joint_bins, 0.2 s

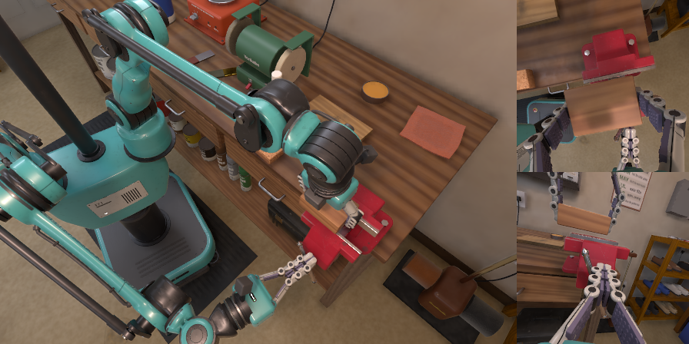R joints -23 63 123 90 69 90, 662 345 83, -4 100 0, 100 4 0, 0. L joints 18 32 91 -15 89 -95, 600 436 153, -6 25 -97, 97 23 0, 99. Torso joints 25. Camera 779 168 730, -47 27 -84, 52 85 -2

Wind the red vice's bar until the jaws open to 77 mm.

127 137 150 128 128 128 0 128 129 128 128 128 128 196 128
